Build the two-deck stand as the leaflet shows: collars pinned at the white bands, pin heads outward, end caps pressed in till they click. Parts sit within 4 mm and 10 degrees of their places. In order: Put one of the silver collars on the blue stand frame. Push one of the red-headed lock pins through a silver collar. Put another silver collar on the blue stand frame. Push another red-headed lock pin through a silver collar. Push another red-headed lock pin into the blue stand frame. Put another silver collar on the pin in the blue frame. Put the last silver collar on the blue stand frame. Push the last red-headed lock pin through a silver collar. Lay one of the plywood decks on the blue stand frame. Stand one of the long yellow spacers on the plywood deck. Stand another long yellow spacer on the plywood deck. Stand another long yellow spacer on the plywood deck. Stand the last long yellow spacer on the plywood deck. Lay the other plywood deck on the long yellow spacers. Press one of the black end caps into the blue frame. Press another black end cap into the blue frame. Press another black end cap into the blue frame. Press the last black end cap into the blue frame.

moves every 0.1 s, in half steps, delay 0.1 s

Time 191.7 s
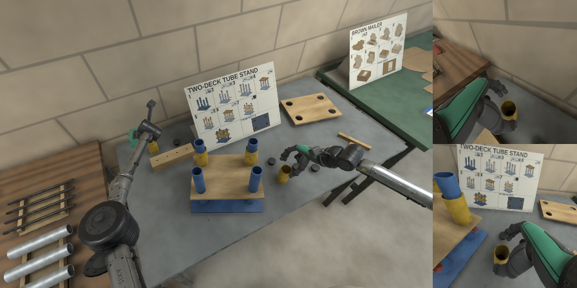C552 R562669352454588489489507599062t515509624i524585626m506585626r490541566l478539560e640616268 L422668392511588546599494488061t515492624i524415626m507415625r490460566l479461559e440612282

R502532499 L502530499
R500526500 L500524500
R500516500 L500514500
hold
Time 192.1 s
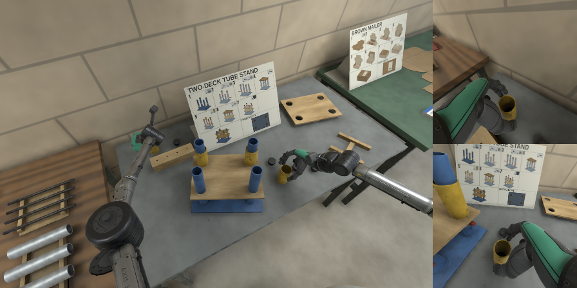C552 R562675352454588489489507599062t515509624i524585626m506585626r490541566l478539560e639619267 L422674392511588546599493488061t515492624i524415626m507415625r490460566l479461559e442615283

R502500499
hold
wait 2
Rt500506500i500496500m500495500 Lt500495500i500505500m500505500
hold
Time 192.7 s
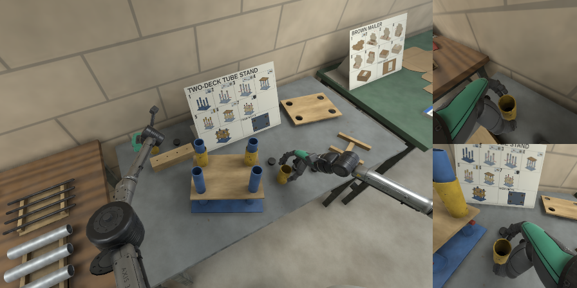C552 R562676352454588489489507599062t515509624i524585626m506585626r490541566l478539560e639620267 L422674392511588546599494488061t515492624i524415626m507415625r490460566l479461559e442615283

Ri500496500m500495500 Lt500495500i500505500m500505500
Rt500504500i500495500m500495500 Lt500496500i500505500m500505500
Rt500504500i500495500m500494500 Lt500496500i500505500m500505500
Ri500495500m500494500 Lt500496500i500505500m500506500
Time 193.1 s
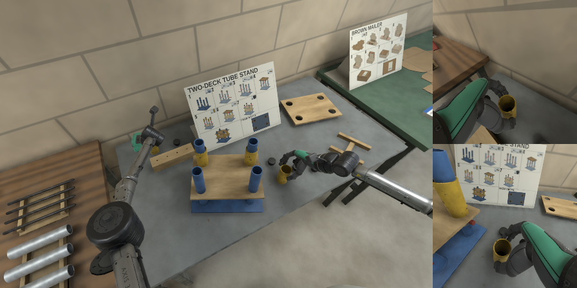C552 R562676352454588489489507599051t515514624i524581626m506580626r490541566l478539560e639620267 L422674392511588546599494488051t515487624i524420626m507420626r490460566l479461559e442615283

Rt500504500i500495500m500494500 Lt500496500i500505500m500506500
Rt500504500i500494500m500494500 Lt500496500i500506500m500506500
Rt500504500i500494500m500497500 Lt500496500i500506500m500500499
Rt500499500i500494500m500500499 Lt500499500i500501500m500501500
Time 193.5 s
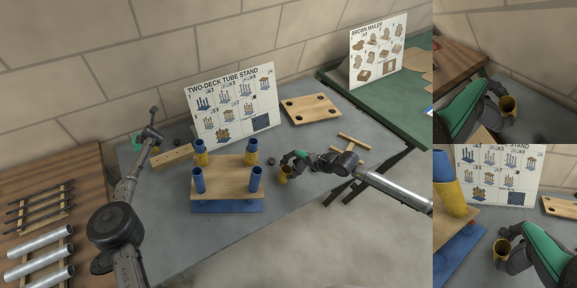C552 R562676352454588489489506599039t515519625i524573626m506572626r490541566l478539560e639620267 L422674392511588546599494489039t515482625i524428626m507428626r490460566l479461559e442615283

Rt500507499i500497499m500496498r500500499l501500499 Lt501492499i499503499m500505499r500500499
Rt501515497i499494498m500492497r500500497l501500497 Lt501484497i499507498m499509498r500500497l501500498
Rt501513498i499496499m500494499 Lt502479495i499511497m499511496
Rt501514498i499494499m500494499r500500497l501500497 Lr500500497l501499497
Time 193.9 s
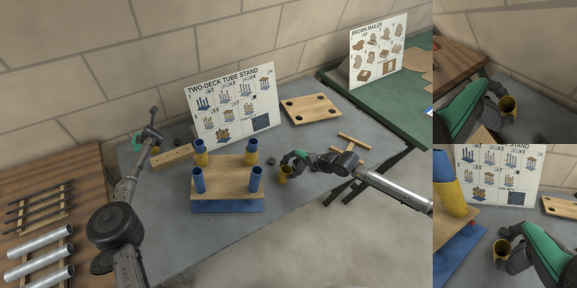C552 R562676352454588489489507599036t515520624i524571625m506571625r490540564l479539558e639620267 L422674392511588546599494489036t515480624i524429625m506429625r490460564l479461558e442615283

Rt501514497m500493498r500500497l501501497 Lt502479495i499511498m500511497r500500497
Lr500500497l501500497
Rr500500497l500500498 Lr500500497l500500498
Rl500500498
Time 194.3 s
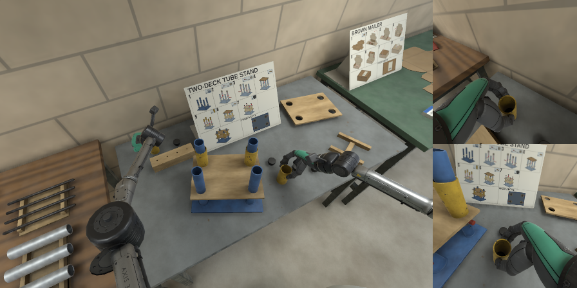C552 R562676352454588489489506599036t515520624i524571626m507571625r490540561l479540555e639620267 L422674392511588546599494488035t515480624i524429626m506430625r490460561l479461556e442615283

Rr500501497l500500498 Lr500499497l500500498
R500488500 L502488499
R500470500t501515497i499493498r500501498l500501498 L502468499
R500452500t501516497i499492498m499492498r500501498 L500448500r499499498l500499499e486474495
R500442497t502518496i499491498m499491497 L499438498e486470495
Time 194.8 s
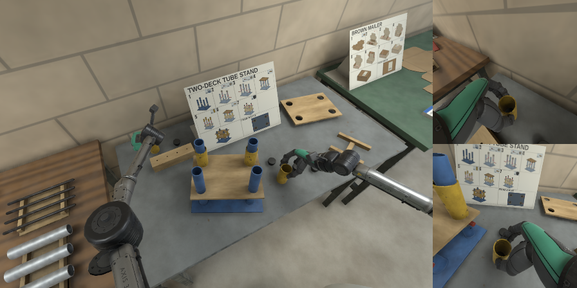C552 R562673352454588489489507599036t515520624i524571625m507571625r490541558l479540552e640619267 L422671392511588546599494489035t515480624i524430626m506430626r490459558l479461553e441614282

R499432496t502520496m500490497r500501499l500501499 L506430491502506499500e473472483
R495422494i499491498r499501499 L519426479502518499500r500498499l500499499e453472462
R487410489l500501500 L538426460500536500500e435472441
R478398484 L556432440499554498500e426476421
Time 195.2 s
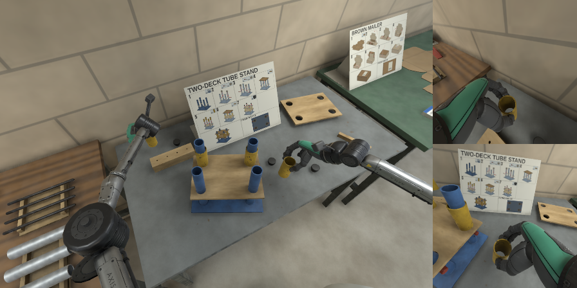C552 R562659352454588489489506599035t515521624i524571625m506571625r490542556l478541551e641613267 L424657390514588546598494482035t515480624i524429626m506430626r490458556l478459552e434607278

R472390478 L569434428499566498500e430478413
R469386478500502500500 L574434425499570498500
R468386476 L575434426499570498500
R468386476 L576434428500570497500
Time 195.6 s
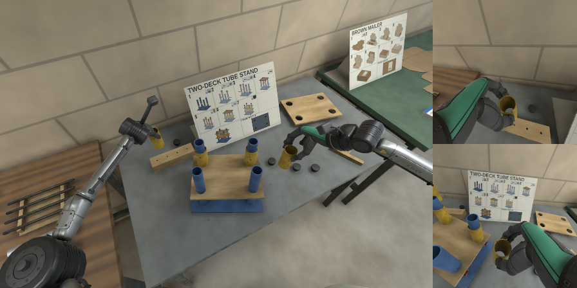C552 R556636348454588490490506599035t515521624i524571625m507571625r489543556l478542551e641605269 L438643375532588535581494442035t515480624i524430626m506430626r490457556l478459551e420603261

R459396470 L576434428500570497500
R442408460500500500500 L576434428499570498500
R427436449e467458519 L576434428499570498500
R416466442500502500500e464466518 L577434430500570497500
